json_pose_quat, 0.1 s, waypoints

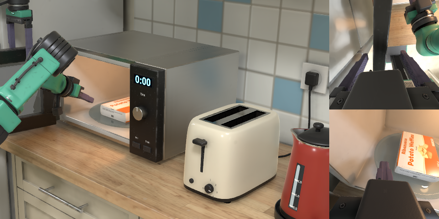R 610 69 51, 85 18 -50, 21 -98 0, 0. L 418 168 221, 0 0 -100, 0 -100 0, 80. Camera -535 -1293 604, 71 63 -31, 67 -74 3
{"right": {"position": [0.610, 0.069, 0.051], "rotation": [0.052, -0.861, -0.091, -0.498], "gripper": 0.000}, "left": {"position": [0.418, 0.168, 0.221], "rotation": [0.000, 1.000, 0.000, -0.001], "gripper": 0.080}}

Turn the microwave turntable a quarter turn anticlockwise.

{"right": {"position": [0.641, 0.077, 0.029]}, "left": {"position": [0.419, 0.168, 0.220]}}
